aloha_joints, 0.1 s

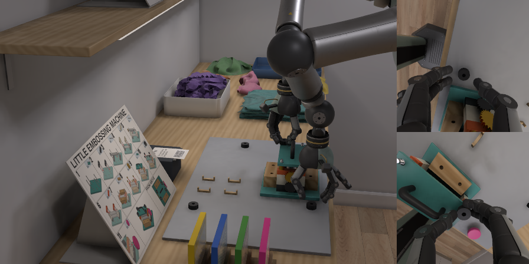R joints 103 14 -127 114 -55 -2 -131, 412 -64 133, 0 0 -100, 74 -68 0, 22, tips 0 -19 144, 23 9 144, 0 21 147, -23 86 142. L joints 84 28 -125 125 -60 -26 15, 318 134 53, 1 0 -100, 97 23 1, 40, tips 0 30 145, 23 -28 147, 0 -28 147, -23 -103 129. Torso joints 876. Base. Camera 337 1568 765, 19 -92 -35, -98 -21 -1
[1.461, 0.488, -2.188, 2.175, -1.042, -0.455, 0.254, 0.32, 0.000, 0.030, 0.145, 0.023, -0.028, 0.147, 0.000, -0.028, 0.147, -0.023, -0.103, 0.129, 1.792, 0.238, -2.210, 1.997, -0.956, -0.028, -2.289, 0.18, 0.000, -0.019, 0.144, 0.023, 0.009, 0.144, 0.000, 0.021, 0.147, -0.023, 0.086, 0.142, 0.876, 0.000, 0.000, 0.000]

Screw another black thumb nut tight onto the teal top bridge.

[1.460, 0.487, -2.188, 2.175, -1.042, -0.455, 0.254, 0.32, 0.000, 0.030, 0.145, 0.023, -0.028, 0.147, 0.000, -0.028, 0.146, -0.023, -0.102, 0.129, 1.740, 0.272, -2.143, 1.989, -1.028, -0.054, -1.796, 0.06, 0.000, -0.009, 0.141, 0.023, 0.009, 0.144, 0.000, 0.011, 0.144, -0.023, 0.090, 0.139, 0.876, 0.000, 0.000, 0.000]
